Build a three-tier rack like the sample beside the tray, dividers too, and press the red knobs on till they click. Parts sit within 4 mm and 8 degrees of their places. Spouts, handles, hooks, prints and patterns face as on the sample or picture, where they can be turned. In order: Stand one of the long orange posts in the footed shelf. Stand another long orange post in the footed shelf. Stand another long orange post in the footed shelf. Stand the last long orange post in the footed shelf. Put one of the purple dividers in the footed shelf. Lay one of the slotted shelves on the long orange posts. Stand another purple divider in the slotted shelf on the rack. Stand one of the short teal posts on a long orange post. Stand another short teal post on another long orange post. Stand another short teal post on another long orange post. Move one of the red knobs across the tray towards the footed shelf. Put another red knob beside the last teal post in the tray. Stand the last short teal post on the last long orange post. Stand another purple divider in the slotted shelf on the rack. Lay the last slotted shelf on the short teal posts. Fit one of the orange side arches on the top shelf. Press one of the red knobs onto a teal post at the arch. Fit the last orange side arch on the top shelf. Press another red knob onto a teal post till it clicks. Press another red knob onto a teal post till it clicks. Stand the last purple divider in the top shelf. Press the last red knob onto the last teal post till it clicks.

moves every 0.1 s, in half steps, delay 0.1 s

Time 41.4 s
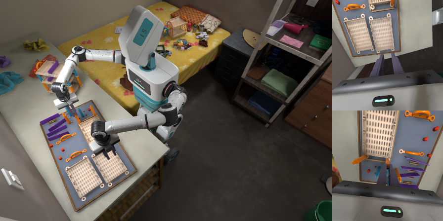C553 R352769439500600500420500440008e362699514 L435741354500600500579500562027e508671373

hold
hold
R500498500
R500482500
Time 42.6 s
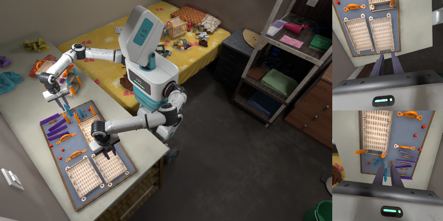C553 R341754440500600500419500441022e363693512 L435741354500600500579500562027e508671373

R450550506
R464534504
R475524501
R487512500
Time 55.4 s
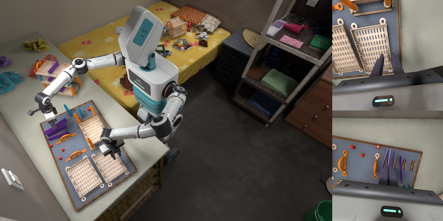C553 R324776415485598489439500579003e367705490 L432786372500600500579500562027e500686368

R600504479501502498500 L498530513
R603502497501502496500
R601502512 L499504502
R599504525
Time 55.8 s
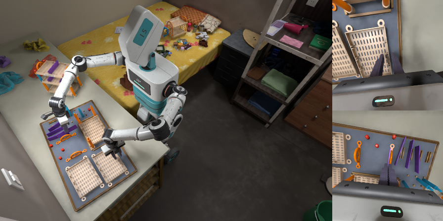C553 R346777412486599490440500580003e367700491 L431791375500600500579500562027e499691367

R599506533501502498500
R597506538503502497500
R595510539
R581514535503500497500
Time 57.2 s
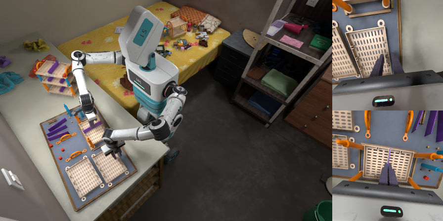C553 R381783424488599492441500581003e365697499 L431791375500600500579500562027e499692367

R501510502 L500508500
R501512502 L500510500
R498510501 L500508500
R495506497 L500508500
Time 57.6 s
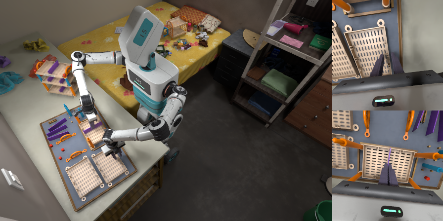C553 R381786425489599492441500581003e365698499 L431793375500600500579500562027e498692367

R494504495 L500510500
R497506497499498502500 L500510500
R500508500497498503500 L500508500
R501508502495500506500 L500508500
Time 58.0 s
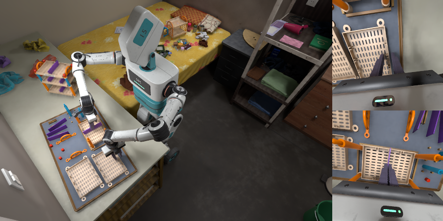C553 R380787424488599491440500580003e365699498 L431795375500600500579500562027e498693367

R502508501494500508500 L500508500
R502510501 L500508500
R503510503 L500508500
R501510502 L500508500
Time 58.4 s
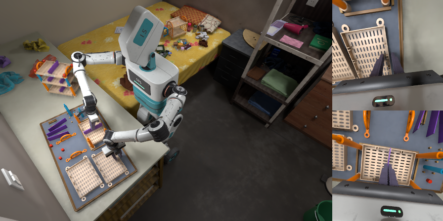C553 R380789424484598488440500580003e365699499 L431797375500600500579500562027e498694366

R500510500 L500508500
R500508500 L502506499
hold
R500502500500500500500
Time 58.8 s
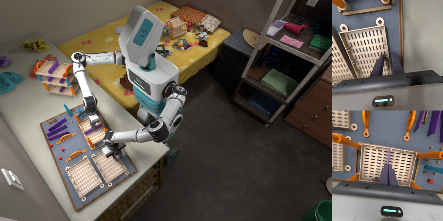C553 R380790424483598488440500580003e365700499 L431798375500600500579500562027e497695366

hold
R500502500500500500525 L500500500500500500473
hold
hold
hold
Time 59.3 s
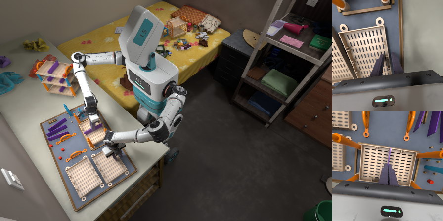C553 R380790424483598487440500580003e365700499 L431798375500600500579500562027e497695366

hold
hold
R500498500
R500484500 L500484500
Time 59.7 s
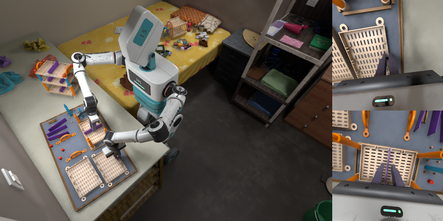C553 R380791424483598488440500580028e365700499 L431798375500600500579500562009e497695366

R500466500 L500462500
R500444500 L498436501
R501426502 L498416501
R488418510503496497500e501460525 L500402500e519452509
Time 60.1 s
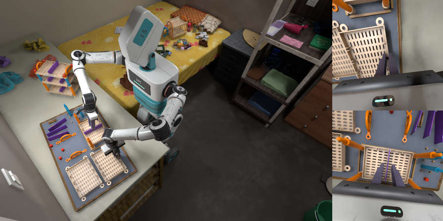C553 R380782424483598487440500580028e365697500 L431788375500600500579500562009e499692367

R472418519505492494500e500464535 L500394500e518448511
R452428527506490492500 L496394507e513452515
R438444537506490492500 L490398515e503456518
R427456542506490492500 L476418538
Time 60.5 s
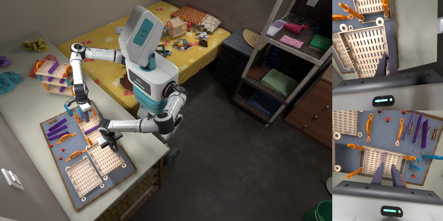C553 R373765429488599490436500577028e365690507 L431765376500600500579500562009e504681369

R424464545507490494500 L458440564
R420472547507490494500 L447466582
R420476547507490494500 L441484590500502500500
R420478547509490495500 L442496592e431490543
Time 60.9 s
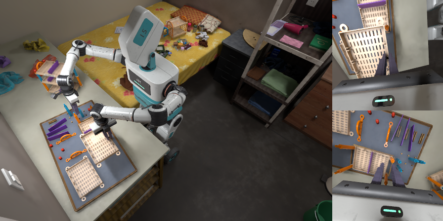C553 R356757439494600493430501571028e363690518 L422754390500600500579500561009e496674375

R420480547509490495500 L441500590e431492548
R428486544507490496500 L441502590e433498549
R438496537505492496500 L442504592501502502500e432504553
R455506526504494499500 L442506592e434508559
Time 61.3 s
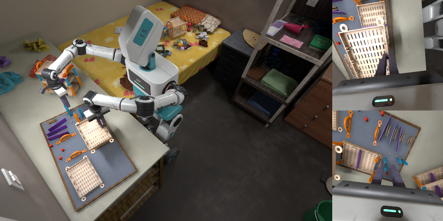C553 R340754449499600498425500566028e363691521 L409754411501600500579500561009e480673385

R473512516502496499500 L443508590e436514560
R488510508502498499500 L448512580e444516558
L457516567501502502500e455518551
L472520546e468516534
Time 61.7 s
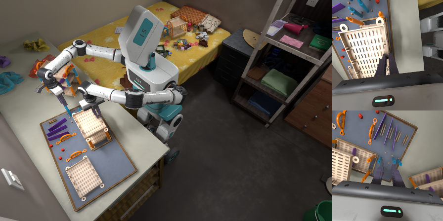C553 R335756452501600500423501564028e362692522 L397756429501600500580500560009e466676399

L483520526
L491514511
hold
hold
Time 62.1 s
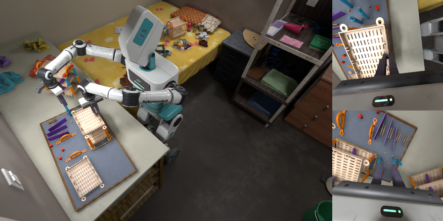C553 R335756452500600500423500564028e362692521 L394759434500600500580500560009e461679404

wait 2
L500502500
L500506500
L500510500
L500512500
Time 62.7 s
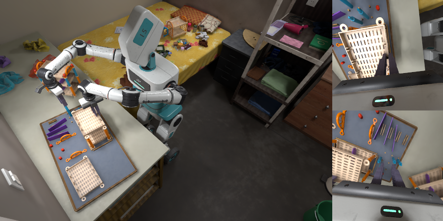C553 R335756452500600500423500564028e362692521 L394760434500600500580500560009e461679404

L500512500
L500512500
L501512502
L501510502
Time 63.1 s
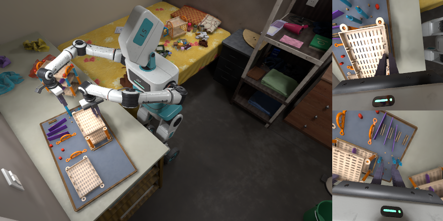C553 R335756452500600500423500564028e362692521 L394763434500600500580500560009e461680404

L500510500
L500510500
L500512500
L500512500
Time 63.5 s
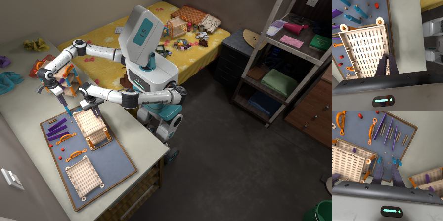C553 R335756452500600500423500564028e362692522 L394765435500600500580500560009e461681404

L500512500
L500510500
L500508500
hold
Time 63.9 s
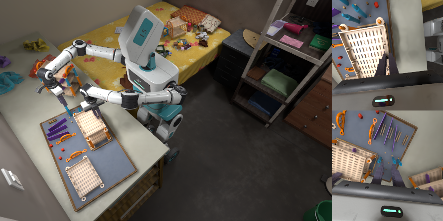C553 R335756452500600500423500564028e362692522 L394768435500600500580500560009e460683403

hold
L500500500
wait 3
R498500501500500500489 L500500500500500500518
hold
R500500500
hold
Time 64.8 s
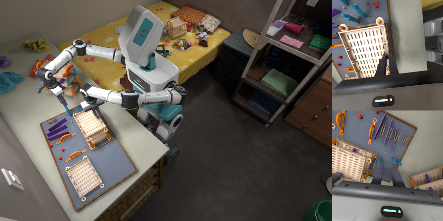C553 R335756452500600500423500564028e362692521 L394768435500600500580500560009e460683403

hold
hold
R499502498 L500498500
R491512492499500502500 L500480500
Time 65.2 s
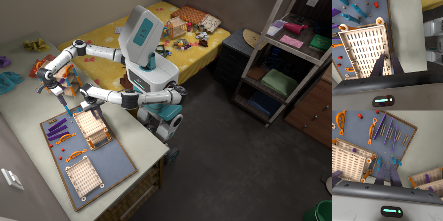C553 R335756452500600500423500564017e362692521 L394768435500600500580500560027e460683403

R481526485495500504500 L499460498
R472542477493500506500 L499438498502498499500
R464552469492500507500 L500424494502492501500
R456560465492500507500 L502432470505482503500
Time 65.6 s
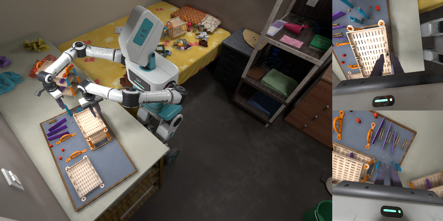C553 R330762448497600497423500564017e362695520 L394757434500600501579500561027e461679404

R454564464490500509500 L504452443506470505500
R455566459490500509500 L505484426508466506500
R455562461490500509500 L505510417507464508500
R459556466490500509500 L504526413507464508500
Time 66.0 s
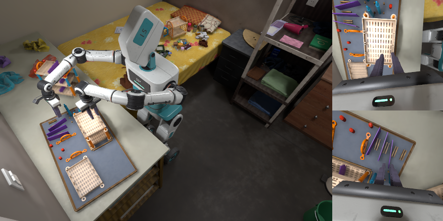C553 R320776440492599490423500564017e361701513 L395750422495600505564500576027e468675397

R465546473492500509500 L502532416507466508500
R475532480493500506500 L505536417505466509500e536510458
R485522484495500504500 L505536417503464510500
R491512492 L503534418503464510500
